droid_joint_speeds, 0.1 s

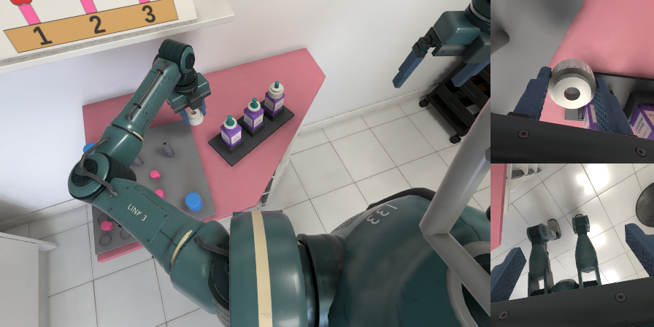R joints 128 38 -100 104 -57 96 -114, 392 -140 357, 0 0 -100, 0 -100 0, 110. L joints 66 57 -62 87 77 -97 61, 500 363 121, 0 0 -100, 58 -82 0, 46. Torso joints 369. Base. Camera 54 235 705, 44 -2 -90, -4 -100 1

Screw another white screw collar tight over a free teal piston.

[0.00, 0.00, 0.00, 0.00, 0.00, 0.00, 0.00, 0.00, 0.18, -0.44, 0.06, 0.09, -0.05, -0.32, 1.09, 0.69, 0.000, 0.000, 0.000, 0.00]
